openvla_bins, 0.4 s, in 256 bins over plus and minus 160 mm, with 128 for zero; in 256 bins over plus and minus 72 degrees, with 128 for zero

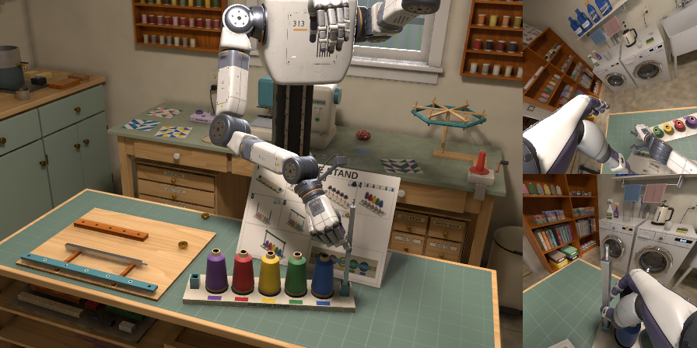R 210 175 1297, 55 79 26, -9 36 -93, 0, tips 17 36 124, 16 57 125, 6 45 63, -10 43 56, -22 41 51. L 131 -299 1195, -2 92 40, -16 -40 90, 96, tips 15 12 123, 21 -106 124, 4 -106 125, -13 -107 122, -28 -104 102. Base. Camera 840, 2 -92 -40

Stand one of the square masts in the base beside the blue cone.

127 132 131 128 128 128 0 128 137 124 130 120 123 128 128 128 128 128 128 128 128 128 128 128 128 128 128 128 255 128 128 128 128 128 128 128 128 128 128 128 128 128 128 128 128 128 128
